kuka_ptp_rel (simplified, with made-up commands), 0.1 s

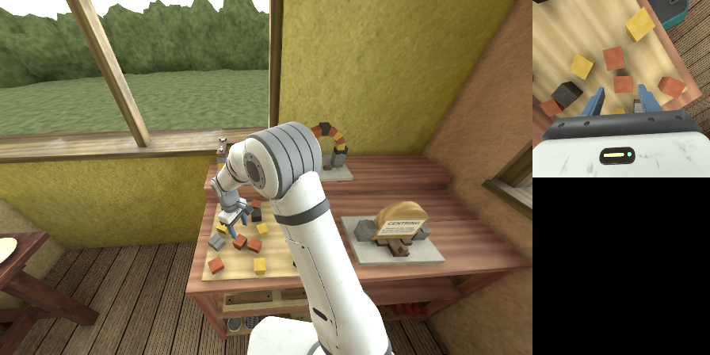R joints -43 33 104 -5 51 -21, 433 325 125, -6 -16 -99, -93 38 0, 61. Torso joints 531. Base. Head 8 39. Camera 8 161 753, 77 10 -63, 13 -99 0

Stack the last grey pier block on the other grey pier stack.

PTP_REL {A1 -1.78, A2 1.74, A3 -2.59, A4 0.52, A5 0.69, A6 2.80}
